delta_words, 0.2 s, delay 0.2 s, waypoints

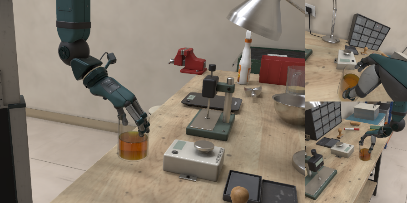R -34 300 770, 36 91 18, 61 -8 -79, 71, tips 16 3 125, 21 89 125, 4 89 125. Camera 1285, 1 29 96, 100 -4 0

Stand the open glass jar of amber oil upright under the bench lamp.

R near 1 tipaway 0 close 15t502541494i499477498m500486498
